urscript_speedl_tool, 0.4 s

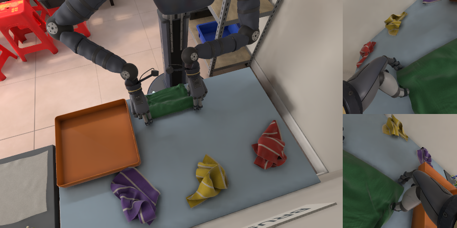R -141 829 420, 3 100 1, 28 0 -96, 68, tips 15 5 125, 24 88 125, 6 88 125, -10 40 66, -21 39 60. L 77 830 490, -3 100 -1, -37 0 93, 68, tips 15 -6 124, 24 -89 126, 6 -88 125, -10 -40 66, -21 -39 59. Base. Camera 847, -3 89 45, 100 3 0

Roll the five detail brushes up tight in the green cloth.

speedl(in_tool([0.001, 0.000, 0.004, 0.00, 0.00, 0.00]), a=5) # right
rq_move(73) # right
set_thumb([0.000, 0.000, 0.000]) # right
set_index([0.000, 0.000, 0.000]) # right
set_middle([0.000, 0.000, 0.000]) # right
set_ring([0.000, 0.000, 0.000]) # right
set_little([0.000, 0.000, 0.000]) # right
speedl(in_tool([-0.001, 0.000, 0.005, 0.00, 0.00, 0.00]), a=5) # left
rq_move(75) # left
set_thumb([0.000, 0.000, 0.000]) # left
set_index([0.000, 0.000, 0.000]) # left
set_middle([0.000, 0.000, 0.000]) # left
set_ring([0.000, 0.000, 0.000]) # left
set_little([0.000, 0.000, 0.000]) # left
set_base([0.000, 0.000, 0.000])
